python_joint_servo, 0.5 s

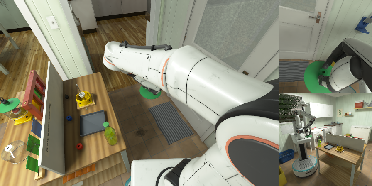R joints -32 -5 117 -70 100 111, 489 75 354, 29 -2 -96, -7 -100 0, 10, tips 22 45 176, 22 89 178, 10 63 93, -14 60 83, -31 58 75. Torso joints 526. Base. Camera 21 153 827, 67 -3 -74, -4 -100 0
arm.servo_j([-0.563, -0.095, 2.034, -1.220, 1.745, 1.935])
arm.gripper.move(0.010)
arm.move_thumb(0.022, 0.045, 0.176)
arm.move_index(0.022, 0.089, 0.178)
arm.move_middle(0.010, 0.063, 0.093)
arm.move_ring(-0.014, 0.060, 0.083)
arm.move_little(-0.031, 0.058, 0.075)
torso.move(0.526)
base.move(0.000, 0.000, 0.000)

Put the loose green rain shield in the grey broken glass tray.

arm.servo_j([-0.562, -0.096, 2.035, -1.219, 1.743, 1.936])
arm.gripper.move(0.000)
arm.move_thumb(0.022, 0.051, 0.175)
arm.move_index(0.022, 0.084, 0.176)
arm.move_ring(-0.015, 0.060, 0.083)
arm.move_little(-0.030, 0.058, 0.075)
base.move(0.019, -0.016, 0.052)
